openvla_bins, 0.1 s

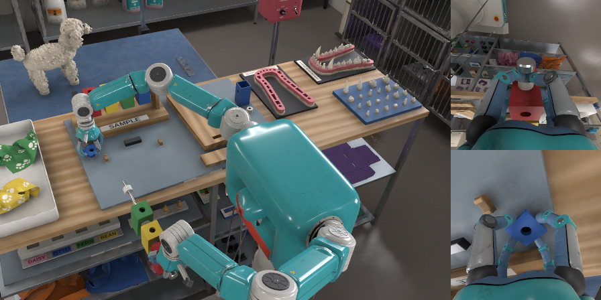R -512 -1 1745, -5 72 69, -78 -46 43, 47, tips 0 -29 123, 30 0 123, 0 31 123, -30 0 123. L -159 329 1288, -20 53 82, -25 79 -57, 36, tips 0 10 121, 10 0 123, 0 -40 122, -40 0 122. Base. Camera 1256, 6 -72 -69

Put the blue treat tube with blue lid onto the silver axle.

128 128 128 128 128 128 57 128 134 122 122 128 119 128 122 119 134 128 120 128 128 128 128 128 128 43 128 128 128 128 128 128 128 128 128 128 128 128 128 128 128
